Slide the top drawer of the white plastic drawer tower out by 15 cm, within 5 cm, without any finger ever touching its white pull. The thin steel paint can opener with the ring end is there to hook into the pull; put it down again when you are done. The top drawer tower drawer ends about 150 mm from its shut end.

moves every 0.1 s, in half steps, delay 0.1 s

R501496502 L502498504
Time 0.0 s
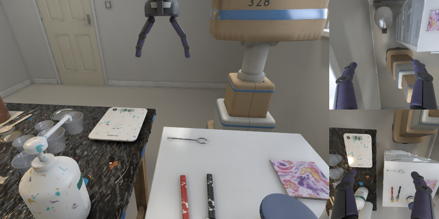C529 R499529390500600500599500489126t500426646i500574647e485434439 L663524348500600500401500511126t500575646i500426647e693442392

hold
R502498504
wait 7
R500496500
R498498495495500498500
R492500488487500495500
R484502479479502492500
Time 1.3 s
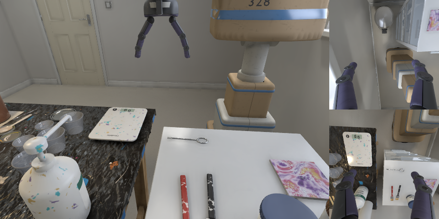C529 R498530389501600497599498489126t500426646i500574647e485434439 L663524348500600500401500511126t500575646i500426647e693442392

R475504469471504489500e465524535
R469502459462506488500e459530547
R464500453455508487500e453544556
R459498448449512488500e449560562
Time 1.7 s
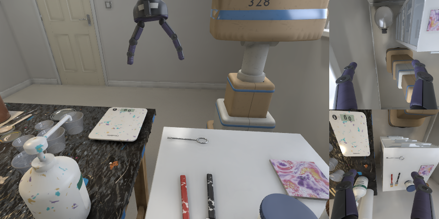C529 R493531380509596474598487487126t500426646i500574647e477439447 L663524348500600500401500511126t500575646i500426647e693442392

R456496445443516486500e451576566
R453492444440522488500e456588568
R449492449440530488500e464602566
R447492456441538485500e474618564
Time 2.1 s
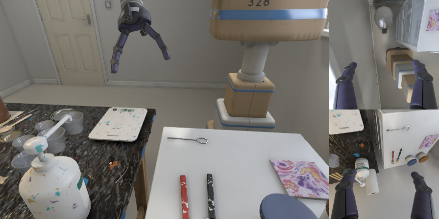C529 R483530367512577437594471483126t500426646i500574647e467455462 L663524348500600500401500511126t500575646i500426647e693442392

R449496464443544484500e485630555
R455502474450546485500e501626541
R460512485457550482500e514632531
R473520493464550479500e527634521
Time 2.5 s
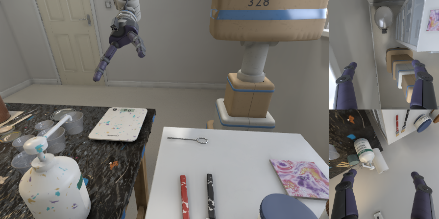C529 R471530358494546412582451469126t500426646i500574647e463480474 L663524348500600500401500511126t500575646i500426647e693442392

R487530499472548475500e537630510
R501536502480546476500
R513542505488542473500
R522540505493534475500
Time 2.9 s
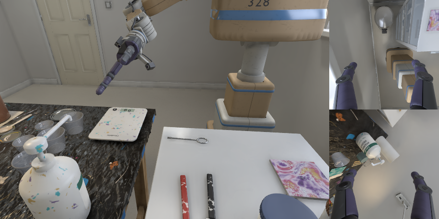C529 R468537357470534411557432455126t500426646i500574647e470506476 L663524348500600500401500511126t500575646i500426647e693443392

R528538505497526477500
R532532503499520478500
R527522501499514483500
R521514502500508491500
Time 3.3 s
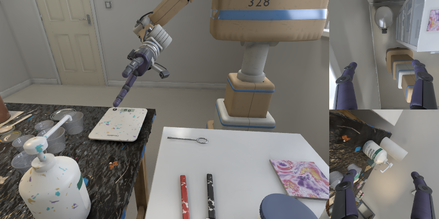C529 R473546358461539417536423447126t500426646i500574647e480522473 L663524348500600500401500511126t500575646i500426647e693443392

R512506501500506496500
hold
R502496504500500500500
hold
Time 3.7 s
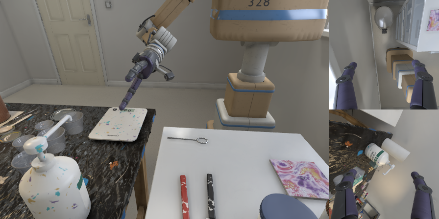C529 R475547358459540418531422446126t500426646i500574647e483525472 L663524348500600500401500511126t500575646i500426647e693442392

R501496502
R505500502502500499500t500510500i500490500
R514504502505500496500t500512500i500488500
R527510501511502491500t500511500i500489500
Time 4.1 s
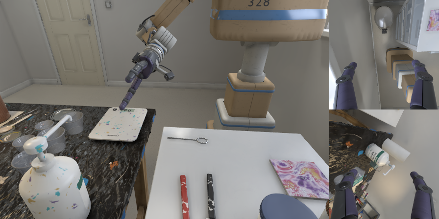C529 R476548358460541418531422445121t500431647i500569647e483525472 L663524348500600500401500511126t500575646i500426647e693443392

R540520502519502485500t500508499i500490499
R554530504527502481500t500506500i500489500
R565536504531504477500t500506500i500489500
R571540503537506475500t500506500i500488500
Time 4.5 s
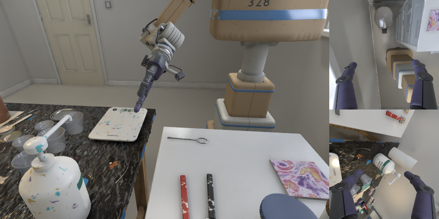C529 R485554358464558427521429433096t500442646i500555647e487529468 L663524348500600500401500511126t500575646i500426647e693443392

R574542504537506475500t500507500i500489497
R579546504539506474500t500507500i500489493
R576546503540506476500t500508500i500488487
R571544501540508476500t500508498i500488486
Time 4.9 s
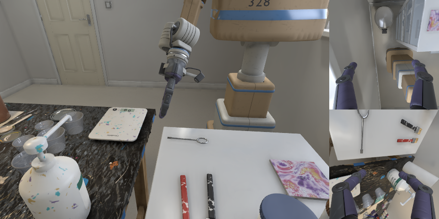C529 R501564359474581447505447416074t500450646i500540643e516543452 L663524348500600500401500511126t500575646i500426647e693442392

R560544502540508476500t500508495i500489490
R547544501539508478500t500508491i500497495
R538546501539508478500t500509489i500497499
R529542500535508480500t500511489i500497500
